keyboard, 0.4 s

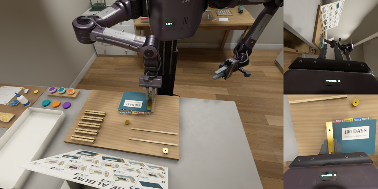R -1 581 508, -7 94 -33, -98 -1 18, 19. L 365 531 601, -86 0 -52, 0 -100 0, 24. Base. Camera 663, -6 73 68, 100 8 0

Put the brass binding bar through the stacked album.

R> f9 x19
